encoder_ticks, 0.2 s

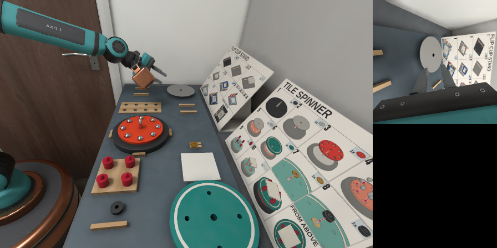R joints -1 -1 111 -33 17 126, 812 -18 105, 82 -14 -55, 55 -6 83, 30. Base. Camera 526 -763 422, 41 69 -59, 88 -46 7
2034,2036,3310,1675,2237,3483,30,0,0,2048

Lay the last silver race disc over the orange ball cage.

2021,2040,3312,1573,2234,3607,30,0,0,2048
